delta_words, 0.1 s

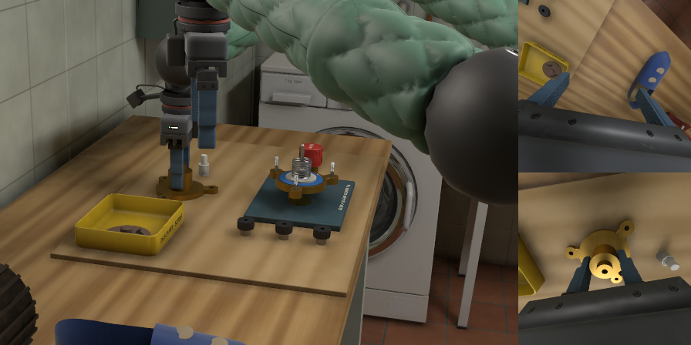R -120 515 1431, 0 100 0, 12 0 99, 42. L -60 306 1046, 0 100 0, 14 0 -99, 110. Camera 553, 1 33 94, 100 -4 0

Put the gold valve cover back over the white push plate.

R up 8 tipaway 0 close 10 L right 0
